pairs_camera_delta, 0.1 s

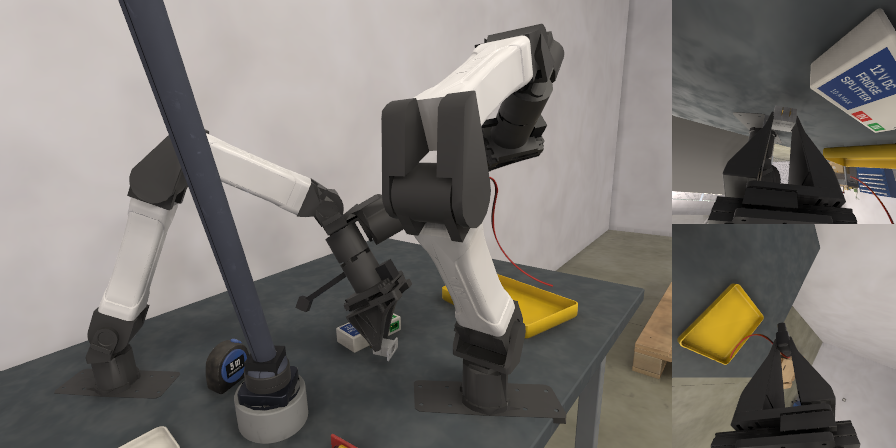R 244 -93 705, 10 45 89, -20 -87 46, 14. L 71 198 661, 50 86 -5, 46 -21 86, 25. Camera 1195, -8 -97 -24

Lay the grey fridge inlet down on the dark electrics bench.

R: position x=+7 y=+0 z=-3 rotation rx=-0.1 ry=+1.5 rz=+0.2 grip=-10 | L: position x=+2 y=+14 z=+4 rotation rx=+0.9 ry=+0.9 rz=+0.0 grip=-5
